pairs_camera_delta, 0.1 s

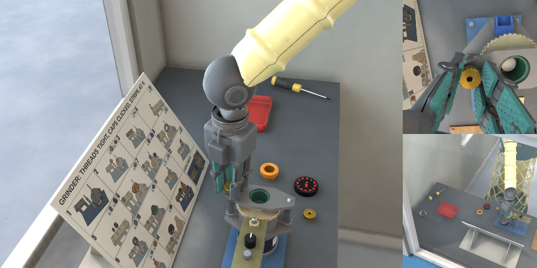R 58 97 814, 5 78 63, 82 33 -48, 23. Base. Camera 760, -5 -78 -63

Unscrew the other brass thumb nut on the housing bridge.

position x=+0 y=+0 z=+1 rotation rx=-1.4 ry=-21.0 rz=-16.9 grip=-23 | base forward=+0 left=+0 turn_left=+0.0
